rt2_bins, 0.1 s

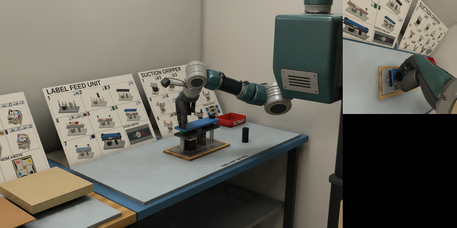R 547 -6 134, 1 2 -100, 85 -52 -1, 18, tips 16 23 125, 15 70 125, 7 43 74, -10 40 66, -21 40 59. Base. Camera -529 1175 597, 67 -70 -26, -72 -69 0

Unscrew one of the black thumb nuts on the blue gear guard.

0 128 128 128 128 128 125 206 128 128 128 128 128 128 128 128 128 128 128 128 128 128 128 128 128 128
